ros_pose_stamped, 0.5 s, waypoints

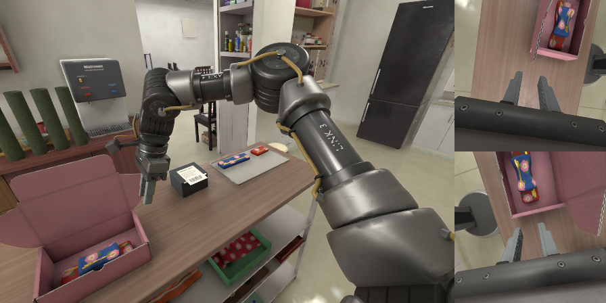R 584 -143 1041, 2 30 -95, 100 -4 1, 28. L 690 202 1065, -1 -40 -92, -100 4 0, 28. Base. Head -38 28. Camera 122 -56 1394, 70 -54 -47, -62 -79 0
right_pose: {position: {x: 0.5836, y: -0.1429, z: 1.0409}, orientation: {x: -0.711, y: -0.687, z: -0.111, w: 0.103}}
right_gripper: {position: 0.0281}
left_pose: {position: {x: 0.6897, y: 0.2015, z: 1.0648}, orientation: {x: 0.680, y: -0.705, z: 0.140, w: 0.146}}
left_gripper: {position: 0.0281}
base: {forward: 0.0000, left: 0.0000, turn_left: 0.000}
head: {pan: -0.663, tilt: 0.488}

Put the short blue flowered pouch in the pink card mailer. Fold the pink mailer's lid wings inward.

right_pose: {position: {x: 0.6641, y: -0.1933, z: 1.0671}, orientation: {x: -0.706, y: -0.682, z: -0.137, w: 0.132}}
left_pose: {position: {x: 0.6900, y: 0.2015, z: 1.0646}, orientation: {x: 0.680, y: -0.705, z: 0.140, w: 0.146}}
